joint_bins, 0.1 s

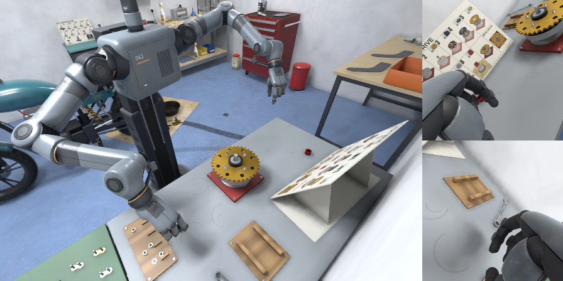R joints 5 67 -20 111 46 -52 29, 559 -373 90, 0 -1 -100, 99 10 0, 9, tips 17 28 107, 26 65 109, 6 43 75, -13 40 66. L joints 35 103 -47 118 109 -36 -20, 517 347 183, 0 0 -100, -76 65 0, 36, tips 17 -10 124, 27 -82 125, 6 -44 75, -13 -40 67. Torso joints 733. Base. Camera 851 -485 668, -51 56 -66, 77 63 -6

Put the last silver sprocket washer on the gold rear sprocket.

125 125 130 125 118 125 140 25 128 128 128 128 128 128 128 128 128 128 128 128 128 128 128 128 128 128 128 94 128 128 128 128 128 128 128 128 128 128 128 128 128 128 128 128
